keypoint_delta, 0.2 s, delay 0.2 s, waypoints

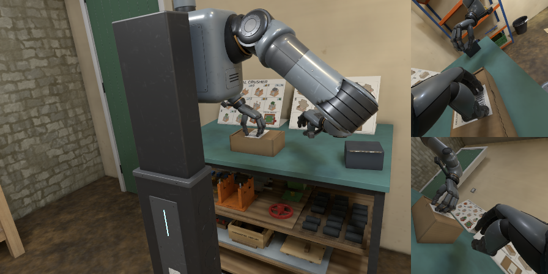R 369 349 1079, -11 71 70, -13 -71 69, 21, tips 17 28 123, 25 65 124, 6 66 125, -14 66 121. L 179 389 1209, 1 100 0, -90 0 44, 36, tips 17 -20 124, 26 -73 125, 6 -73 124, -15 -74 121. Base. Camera 482, -3 30 95, 99 10 0

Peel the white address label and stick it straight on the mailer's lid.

R501500500499504497498498503t500500500i500500500m500499500r501500500 L494504492494499500503499498t500500500i500499500m500498501r500500500 B500500500
